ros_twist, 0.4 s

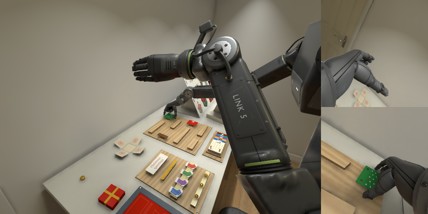R 659 -163 824, 0 24 -97, 100 0 0, 48, tips 12 -2 104, 12 81 105, 5 37 62, -8 34 55, -18 33 50. L 492 260 1223, 74 -61 -27, -64 -77 -1, 81, tips 13 10 103, 18 -89 104, 3 -89 105, -11 -90 102, -24 -88 86. Base. Camera 233 619 1296, 49 -76 -42, -84 -55 2

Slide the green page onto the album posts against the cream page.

right_twist: {linear: {x: 0.001, y: 0.001, z: -0.002}, angular: {x: 0.00, y: 0.00, z: 0.00}}
right_gripper: {position: 0.041}
right_thumb: {thumb_x: 0.000, thumb_y: 0.014, thumb_z: 0.000}
right_index: {index_x: 0.000, index_y: -0.011, index_z: 0.000}
right_middle: {middle_x: 0.000, middle_y: 0.000, middle_z: 0.000}
right_ring: {ring_x: 0.000, ring_y: 0.000, ring_z: 0.000}
right_little: {little_x: 0.000, little_y: 0.000, little_z: 0.000}
left_twist: {linear: {x: 0.000, y: 0.000, z: 0.000}, angular: {x: 0.00, y: 0.00, z: 0.00}}
left_gripper: {position: 0.081}
left_thumb: {thumb_x: 0.000, thumb_y: 0.000, thumb_z: 0.000}
left_index: {index_x: 0.000, index_y: 0.000, index_z: 0.000}
left_middle: {middle_x: 0.000, middle_y: 0.000, middle_z: 0.000}
left_ring: {ring_x: 0.000, ring_y: 0.000, ring_z: 0.000}
left_little: {little_x: 0.000, little_y: 0.000, little_z: 0.000}
cmd_vel: {linear: {x: 0.000, y: 0.000}, angular: {z: 0.000}}
